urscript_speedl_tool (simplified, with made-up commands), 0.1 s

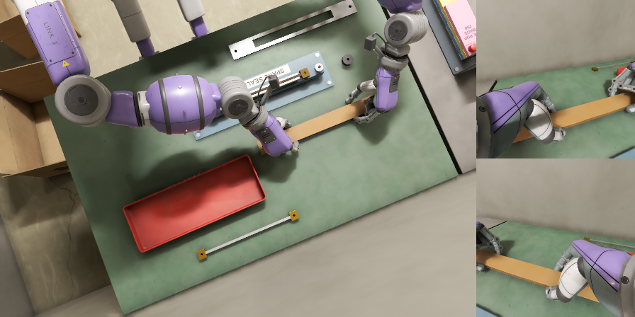R 140 918 143, 47 86 19, 38 0 -92, 19, tips 16 23 124, 15 70 125, 6 45 63, -10 44 55. L 298 918 208, -46 86 -19, -38 0 92, 19, tips 16 -24 124, 15 -70 125, 7 -45 63, -10 -43 56. Base. Camera 933, 1 100 9, 100 -1 0

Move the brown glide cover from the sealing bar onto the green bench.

right: speedl(in_tool([0.005, 0.001, -0.008, 0.00, 0.00, 0.00]), a=5)
right: rq_move(198)
right: set_thumb([0.000, 0.000, 0.000])
right: set_index([0.000, 0.010, -0.001])
right: set_middle([0.000, 0.000, 0.000])
right: set_ring([0.000, 0.000, 0.000])
left: speedl(in_tool([0.005, 0.004, -0.003, 0.00, 0.00, 0.00]), a=5)
left: rq_move(201)
left: set_thumb([0.000, 0.000, 0.000])
left: set_index([-0.001, -0.010, -0.001])
left: set_middle([0.000, 0.000, 0.000])
left: set_ring([0.000, 0.000, 0.000])
set_base([0.000, 0.000, 0.00])
